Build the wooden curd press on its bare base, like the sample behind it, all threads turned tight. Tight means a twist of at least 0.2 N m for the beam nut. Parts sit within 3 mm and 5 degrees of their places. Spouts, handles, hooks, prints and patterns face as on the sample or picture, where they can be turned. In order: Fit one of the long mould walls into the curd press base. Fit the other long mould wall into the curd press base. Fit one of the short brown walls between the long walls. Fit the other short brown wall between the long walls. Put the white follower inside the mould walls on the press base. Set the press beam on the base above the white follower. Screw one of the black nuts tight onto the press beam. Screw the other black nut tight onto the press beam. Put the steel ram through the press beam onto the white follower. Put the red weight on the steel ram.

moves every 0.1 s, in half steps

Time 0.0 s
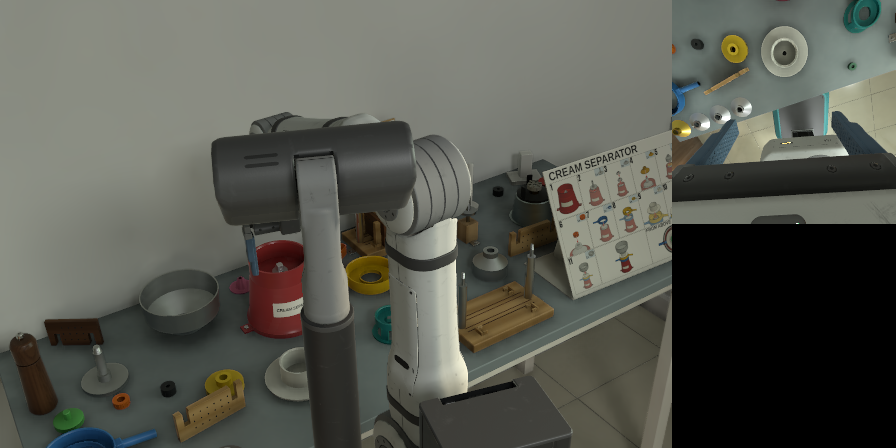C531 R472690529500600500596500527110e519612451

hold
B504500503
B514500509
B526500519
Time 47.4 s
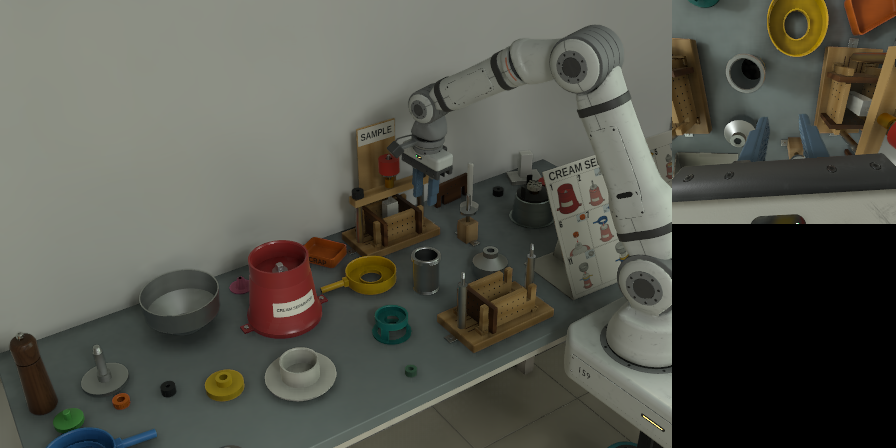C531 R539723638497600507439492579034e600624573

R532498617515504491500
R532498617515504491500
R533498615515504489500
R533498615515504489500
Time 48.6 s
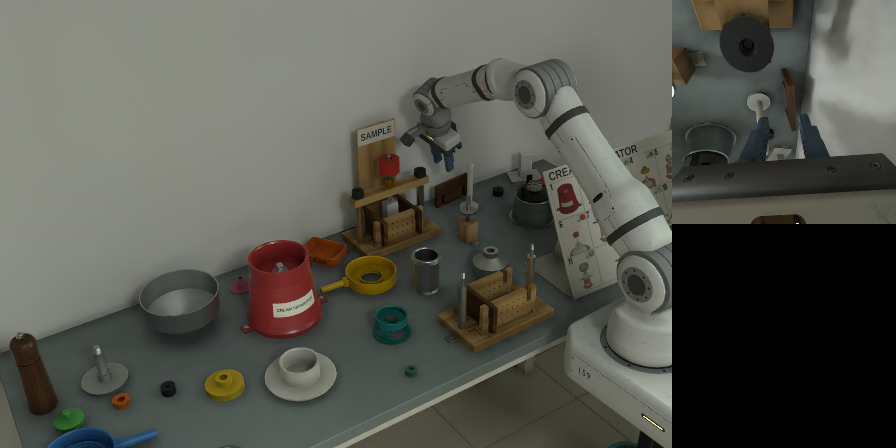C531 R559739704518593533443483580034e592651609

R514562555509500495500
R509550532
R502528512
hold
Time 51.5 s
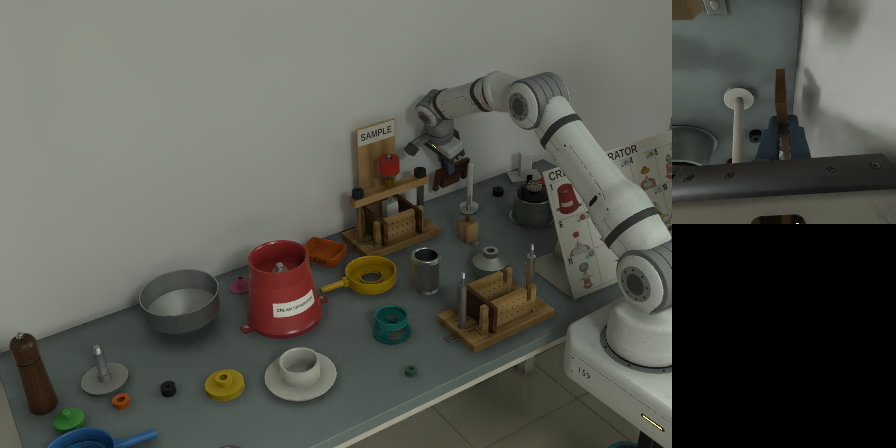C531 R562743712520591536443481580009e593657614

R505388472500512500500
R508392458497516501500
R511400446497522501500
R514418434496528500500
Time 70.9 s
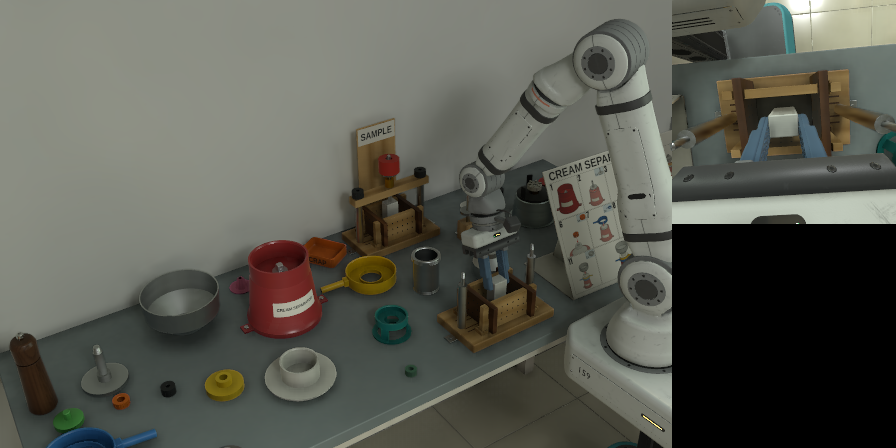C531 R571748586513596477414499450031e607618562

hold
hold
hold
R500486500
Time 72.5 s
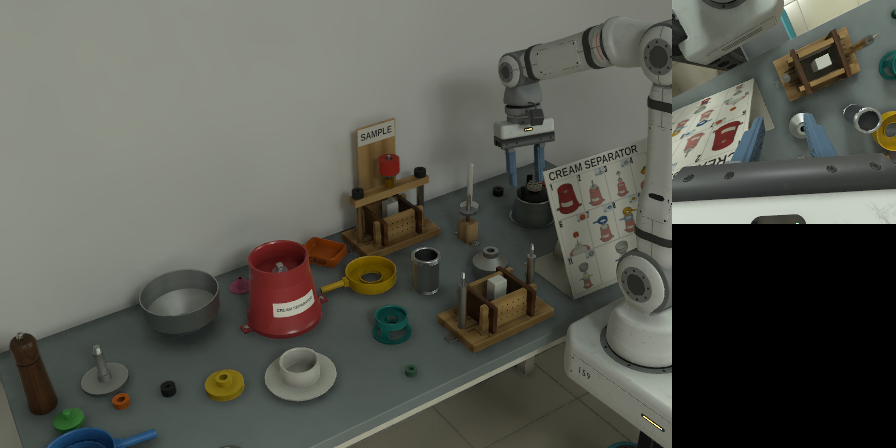C531 R590700614506598480401502483045e629612548

R556446581505530498500
R561468590506532496500
R565488596506534496500
R567500596506536496500
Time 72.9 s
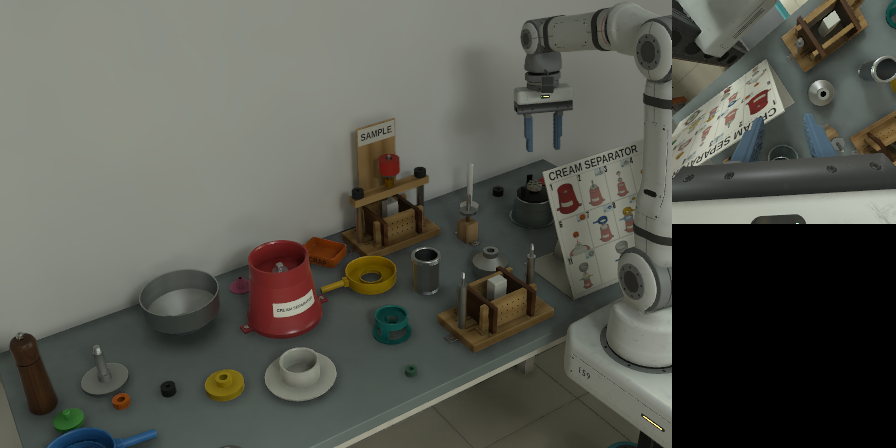C531 R602692631503598482400504505045e628613555

R567506596508536497500
R565516596508536497500
R563532595507534499500
R561550590505532498500
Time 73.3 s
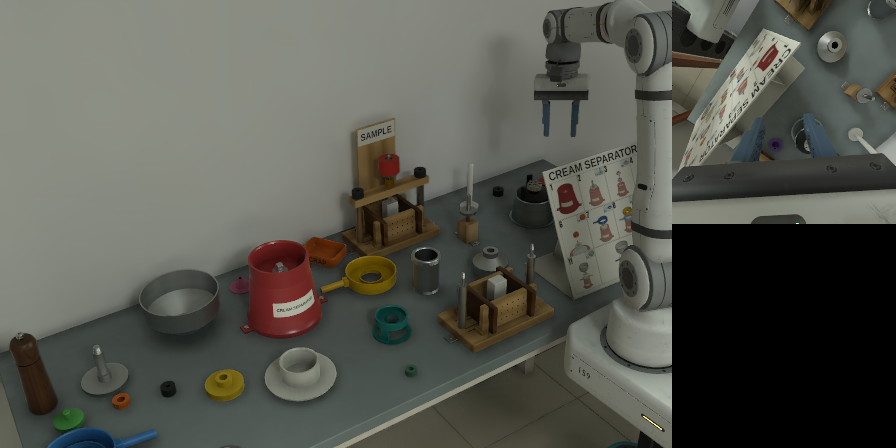C531 R616695651500599486405505531045e629616568

R557562584506530496500
R554570580508528497500
R552572579507528499500
R552574579507528499500
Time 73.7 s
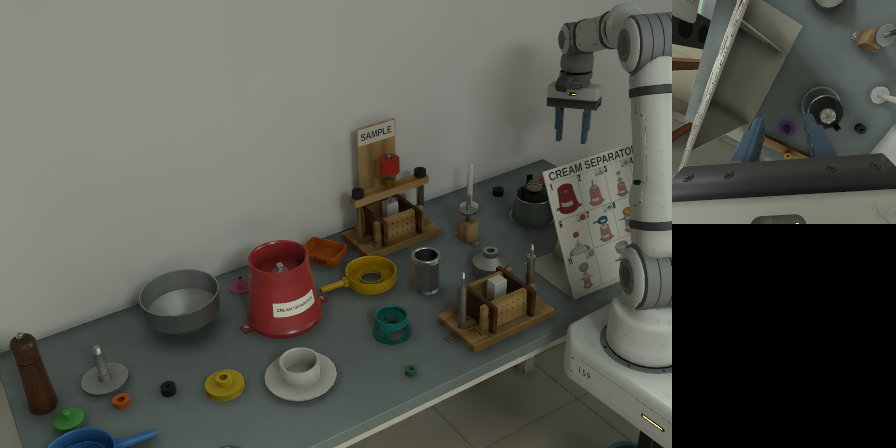C531 R628708667499599490413505550045e631622584

R552574579505528498500
R553574578505528498500
R554572578507530499500
R554572580508530497500
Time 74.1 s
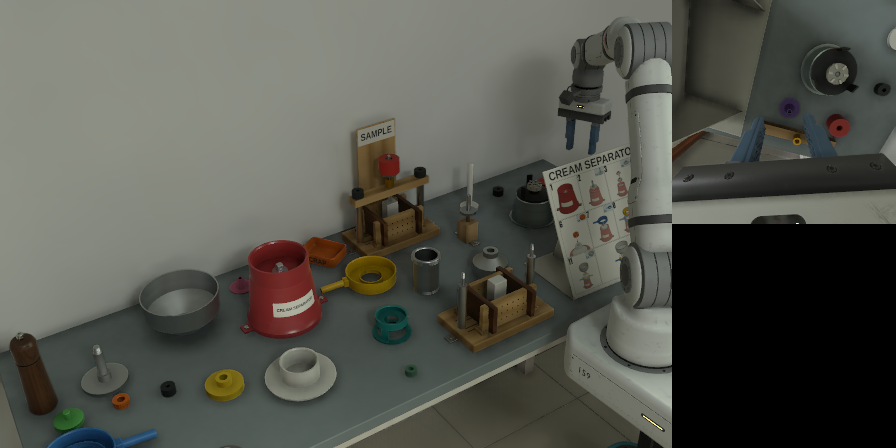C531 R639723683498600493425503567045e636631599

R552572579508528497500
R552574579505528498500
R553574578505528498500
R547580571505526498500
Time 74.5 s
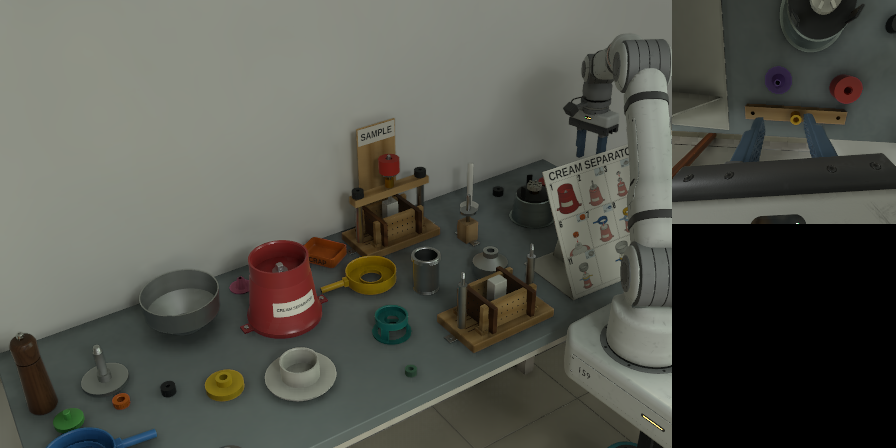C531 R650738699499600496441502580045e641645614

R539588559507522499500
R525584540505514498500
R512570522503508499500
R503546510
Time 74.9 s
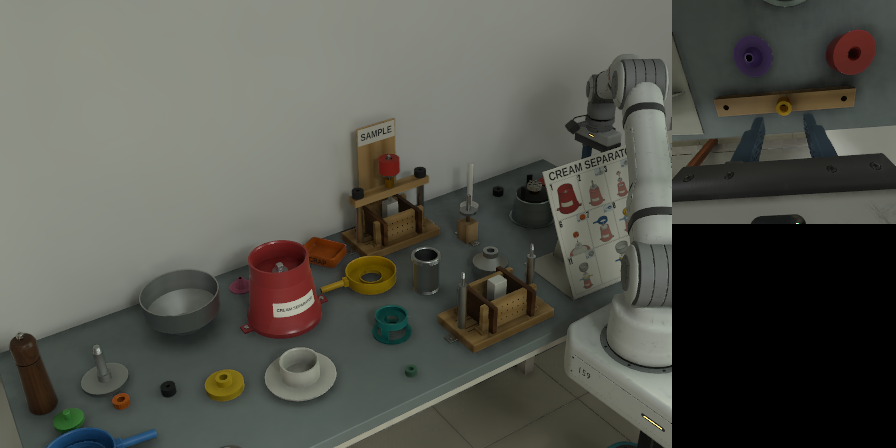C531 R656753708500600499450501586045e644658623

hold
hold
R498498499
hold
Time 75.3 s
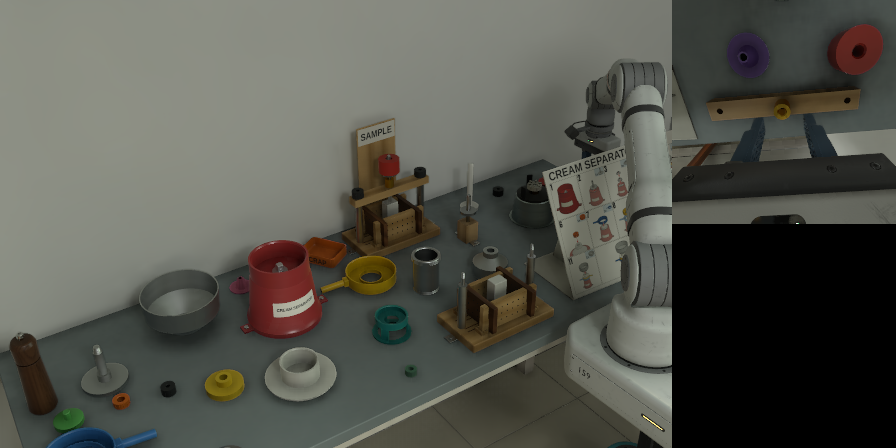C531 R656757708500600499451500587045e644659624

hold
R494510493
R491520490
R490528492502498501500
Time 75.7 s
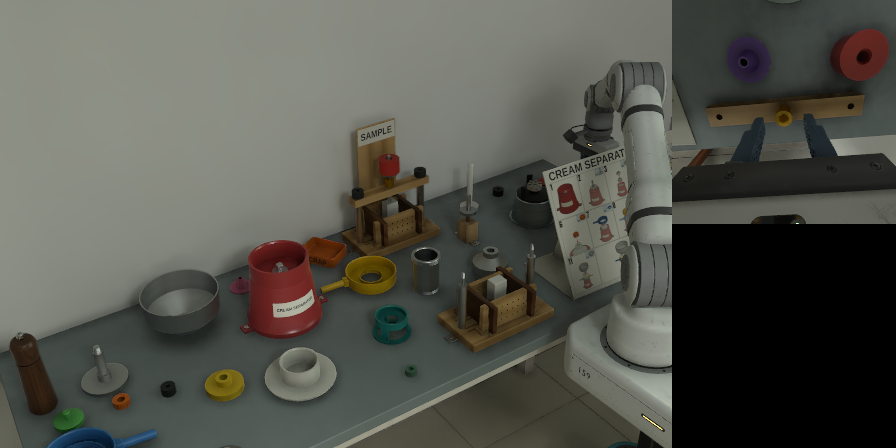C531 R655759707500600499450500587045e644659624

R495526496
R499526497
R500522500
R500514500
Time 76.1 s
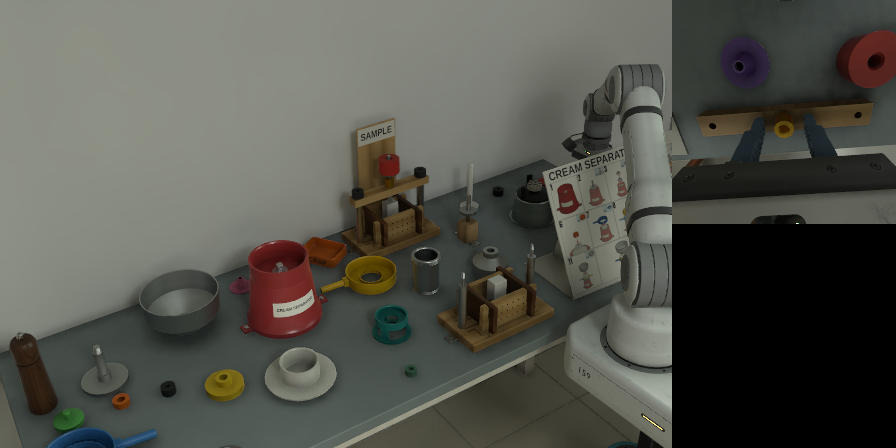C531 R655765707499600500450500586045e644660625

R500506500
hold
R500500500501500498460
R500498500501500498460
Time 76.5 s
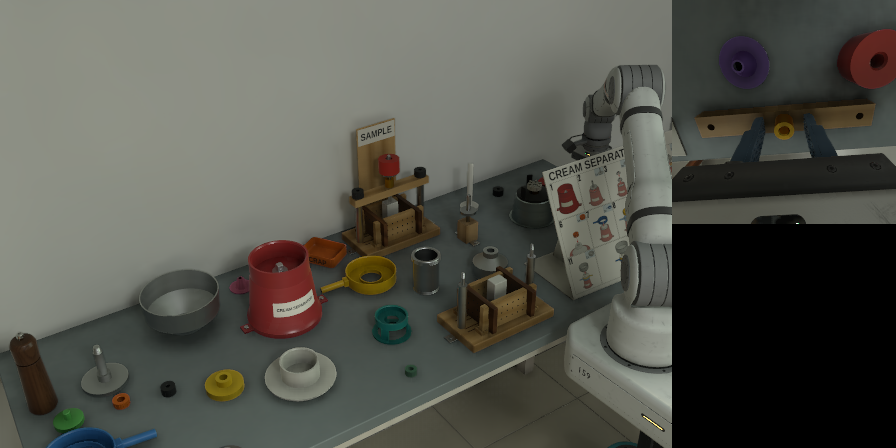C531 R655765707500600500450500586045e644661625

R498498499500500500460
R500500500500500500462
R500500500
hold
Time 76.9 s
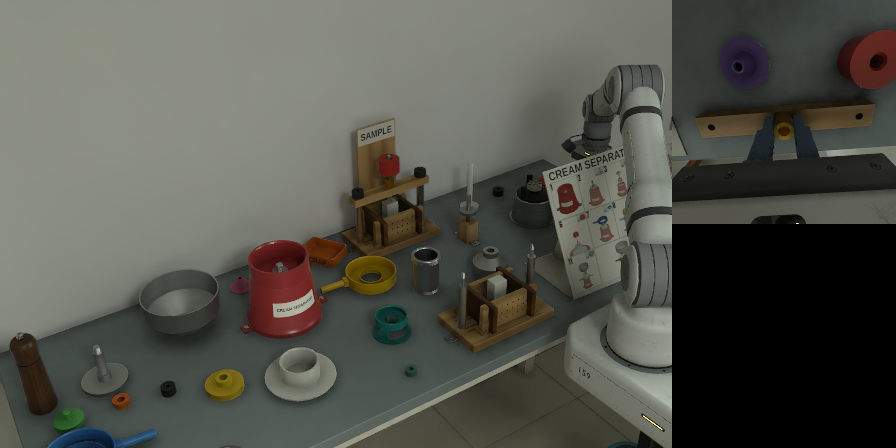C531 R655765707500600501450500586021e644660625

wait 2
R500474500
R500446500
R499412497500502500500
R496394494
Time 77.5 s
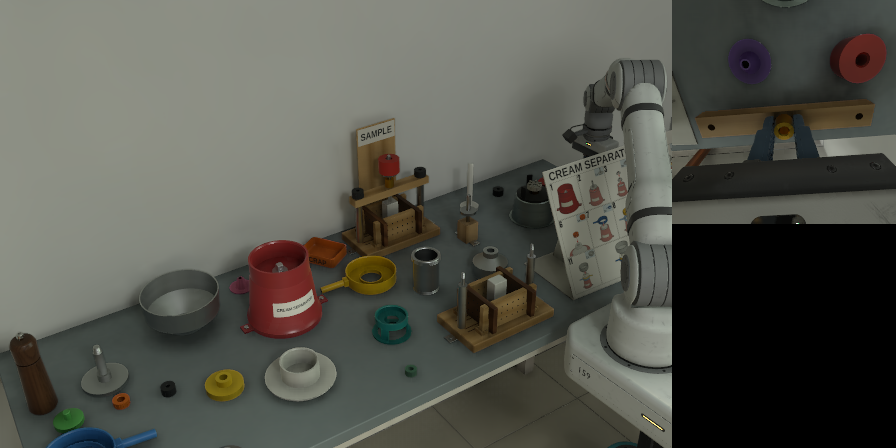C531 R655756707500600501450500587021e643656623

R489384485500506500500
R483386474500508500500
R476388464500512500500
R473390461499516502500
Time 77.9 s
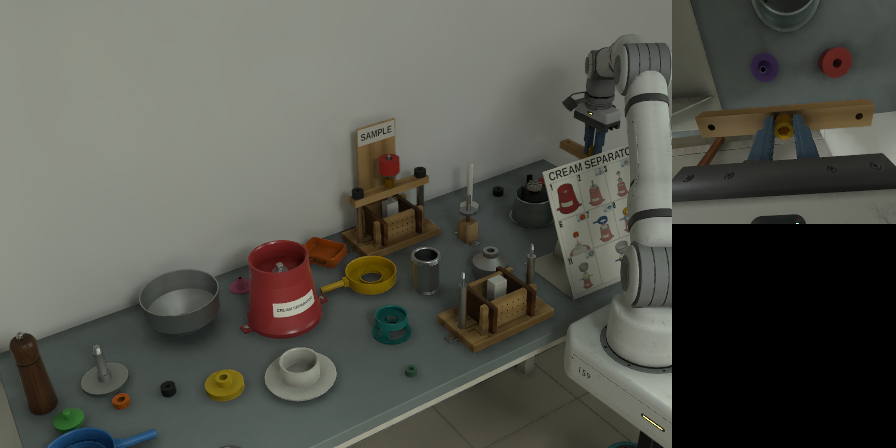C531 R652732702500600501455499589021e641644613

R471392456499516502500
R469394455498516499500
R469394455498516499500
R469394455500518500500
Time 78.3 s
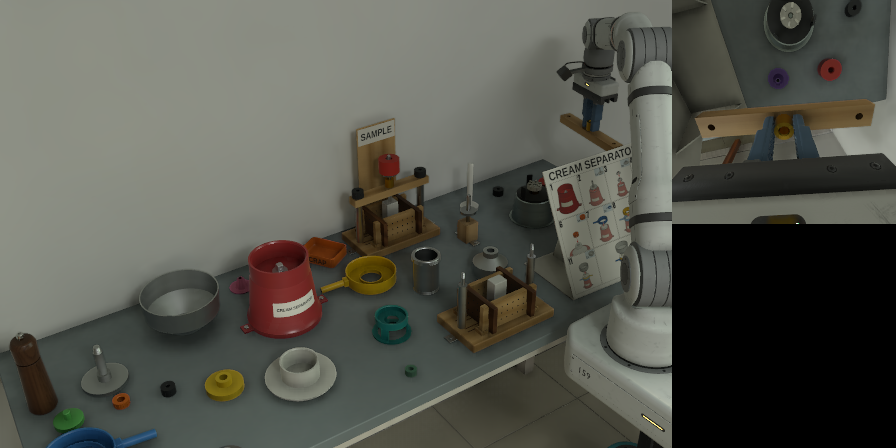C531 R646713694500600501464500593021e638633601

R469394453500518500500
R467400450500518500500
R455430436500524500500
R444464419499530502500
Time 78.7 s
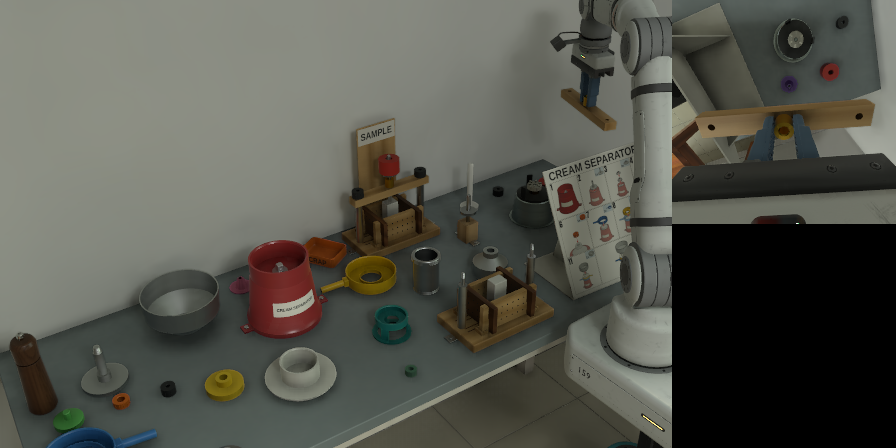C531 R638691683500600501480499598021e635624589

R435488404499534502500
R434496402500536500500
R432500401498536499500
R432500401498536499500
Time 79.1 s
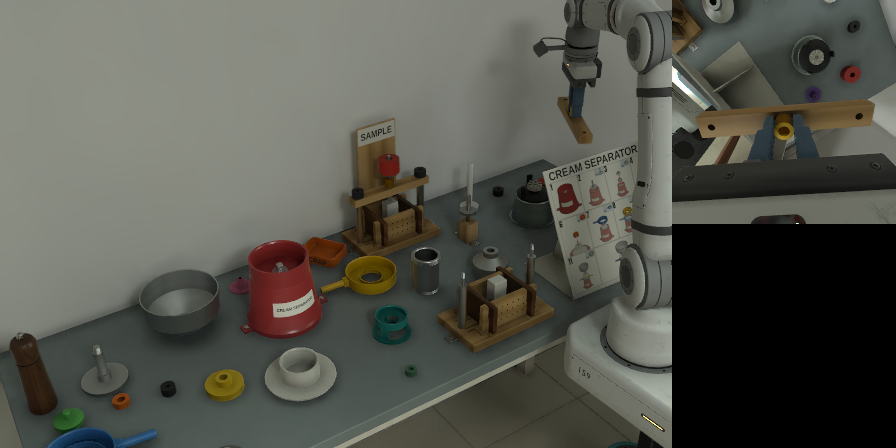C531 R625690663500600501504499600021e631617570

R434500402499536502500
R435500400499538502500
R435500400499538502500
R432500401500536500500
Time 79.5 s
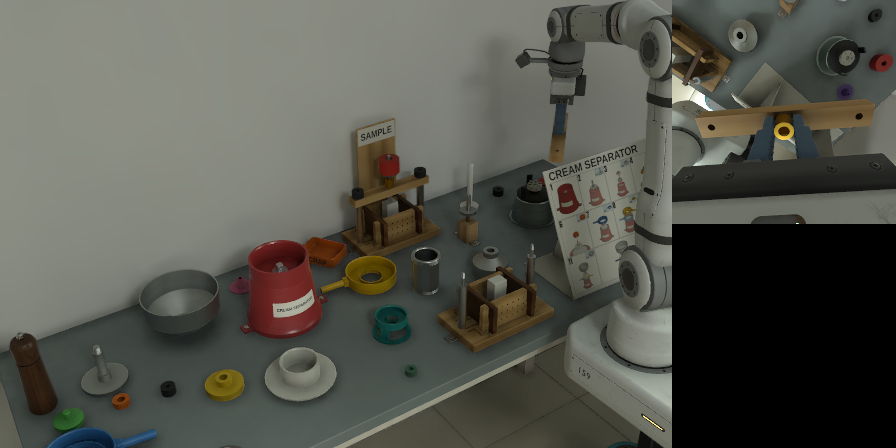C531 R613690645500600501527499596021e630613552

R432500403500536500500
R432498401497536501500
R434498402497536501500
R433500404499536502500
